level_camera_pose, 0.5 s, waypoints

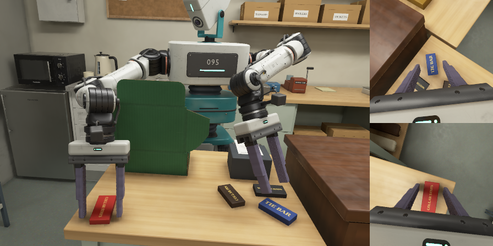R -183 398 499, 2 97 -26, -100 0 -8, 73. L 234 336 546, 30 88 -36, -77 0 -64, 69. Base. Camera 417, 1 32 95, 100 -3 0
R454599375502597474400500492073 L558584387530588464423500436069 B500500500

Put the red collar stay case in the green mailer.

R454599375502597474400500492039
